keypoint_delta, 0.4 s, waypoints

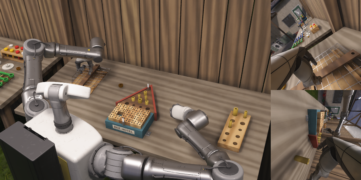R 185 1098 1275, 33 53 78, -92 -2 40, 74, tips 9 -10 133, 16 112 134, 7 47 80, -11 43 71. L -348 1117 1697, 0 100 0, 95 0 -32, 25, tips 14 -22 134, 17 -79 136, 6 -47 80, -11 -44 71. Base. Camera 1188, -3 60 80, 100 4 0

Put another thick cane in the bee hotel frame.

R494472527491541452539542461t503513500i500484501m500500500r500500500 L500500500504500498496500501t500500501i500500500m500500500r500500500
